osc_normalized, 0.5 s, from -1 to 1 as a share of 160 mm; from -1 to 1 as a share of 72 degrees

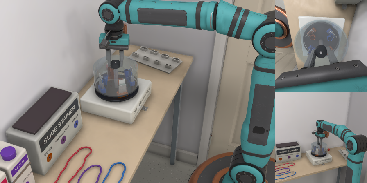R 629 -128 199, 0 0 -100, 100 6 0, 37. Camera 343 1014 943, 14 -79 -60, -99 -17 0

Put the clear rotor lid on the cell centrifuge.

[-0.002, 0.000, -0.113, 0.000, 0.000, 0.000, 0.51]
